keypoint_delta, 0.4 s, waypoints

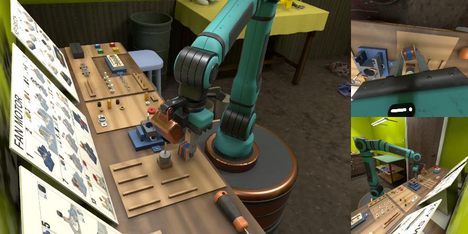R 66 519 620, 0 100 0, 69 0 -73, 33. Camera 565, 4 57 82, 100 -7 0

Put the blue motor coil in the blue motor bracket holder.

R486450519507498502483500512
